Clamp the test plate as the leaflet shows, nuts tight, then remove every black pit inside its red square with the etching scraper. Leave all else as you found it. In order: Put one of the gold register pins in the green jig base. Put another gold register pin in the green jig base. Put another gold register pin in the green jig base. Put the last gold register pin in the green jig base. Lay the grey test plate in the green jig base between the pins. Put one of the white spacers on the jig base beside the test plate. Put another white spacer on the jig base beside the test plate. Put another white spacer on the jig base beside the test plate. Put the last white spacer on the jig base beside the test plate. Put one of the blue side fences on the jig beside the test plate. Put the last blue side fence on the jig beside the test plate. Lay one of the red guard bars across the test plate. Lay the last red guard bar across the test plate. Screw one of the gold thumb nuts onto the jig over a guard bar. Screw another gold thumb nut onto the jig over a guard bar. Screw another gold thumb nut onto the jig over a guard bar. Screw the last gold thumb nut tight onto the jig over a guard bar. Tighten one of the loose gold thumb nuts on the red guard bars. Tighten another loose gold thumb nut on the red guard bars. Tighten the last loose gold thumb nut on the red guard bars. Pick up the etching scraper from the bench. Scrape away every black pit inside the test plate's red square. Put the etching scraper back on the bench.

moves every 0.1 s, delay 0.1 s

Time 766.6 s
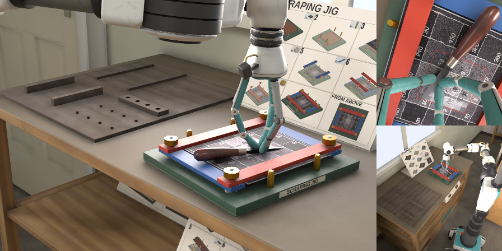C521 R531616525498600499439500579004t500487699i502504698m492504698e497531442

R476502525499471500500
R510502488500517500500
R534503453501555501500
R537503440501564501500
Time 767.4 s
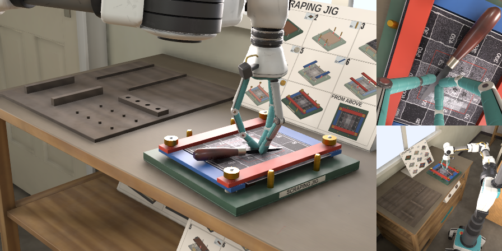C521 R531616525498600498439500579004t500487699i502504698m492504698e497531442

R476502525500471500500e504503514
R510502487500517500500e498495492
R535502453501555501500
R537503440500564501500
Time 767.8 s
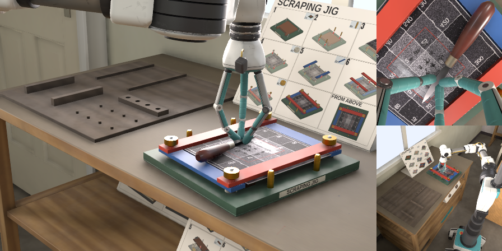C521 R529616528498600498434500575004t500488699i502505698m493505698e497531444

R516502471500529501500
R490502514500483500500
R465502548499445500500
R454502554499436499500
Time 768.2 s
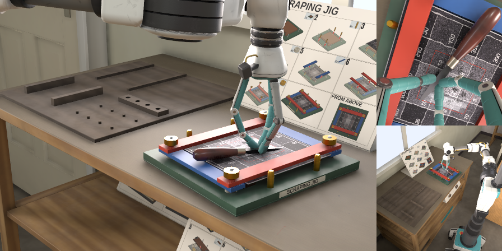C521 R531616525498600499439500579004t500487699i502504698m492504698e497531442

R476502524499471500500
R510502487500517500500
R534502453501555501500
R537503440501564501500
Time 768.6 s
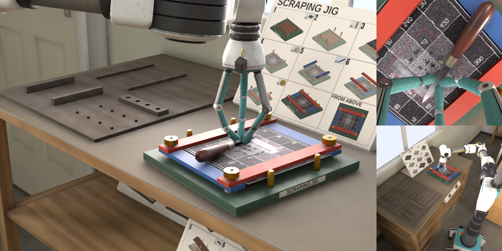C521 R529616528498600498434500575004t500488699i502505698m493505698e497532444

R517502471500529500500
R491502514500483500500e504502512
R465502548499445500500e510508532
R454502554499436500500e510509534
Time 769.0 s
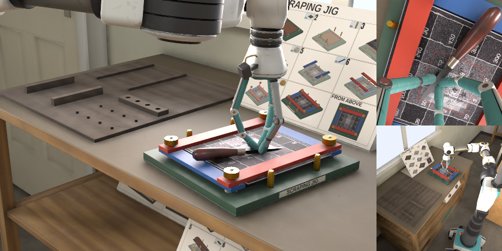C521 R531616525498600499439500579004t500487699i502504698m492504698e497531442

R476502524499471500500e505503517
R510502487500517500500
R534502453500555500500
R538503440501565500500
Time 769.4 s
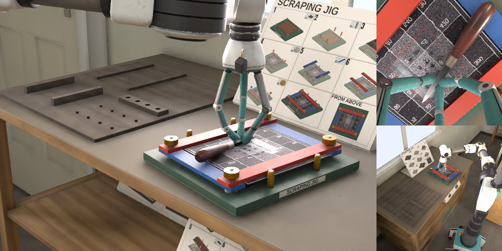C521 R529616528498600498434500575004t500488699i502505698m493505698e497531444

R519502467500533500500
R496502507500491500500
R474502540499456500500
R461502552499443500500
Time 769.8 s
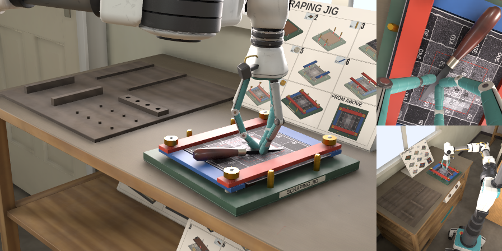C521 R532616524498600499444500583004t500487699i502504698m492504698e497531441

R465502539499455500500
R477502522500473500500
hold
hold
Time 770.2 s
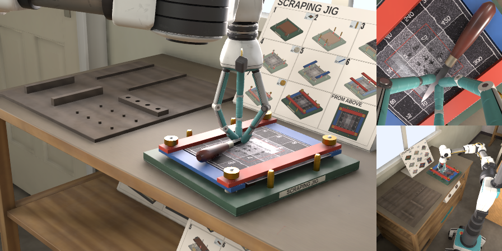C521 R524616533499600497417501556004t500487699i502504698m493504698e498533448

hold
hold
R513502484500520501500
R528502466500540501500
R537503447500558501500
